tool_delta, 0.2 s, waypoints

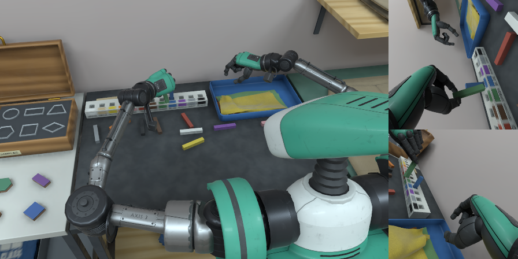R 145 689 949, -41 88 24, -77 -48 43, 17, tips 15 24 124, 15 69 126, 6 43 74, -10 40 66, -21 39 59. L -105 665 856, -19 58 79, -91 21 -37, 2, tips 16 -34 125, 16 -58 126, 6 -45 65, -10 -43 57, -22 -41 52. Base. Camera 1593, 1 72 70, 100 -1 0

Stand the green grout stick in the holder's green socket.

R500500500t501501499i500501500m500500500r500500500l500500500 L496501506503496512498t501491497i501508497m500500500r500500500l501501501 B500500500
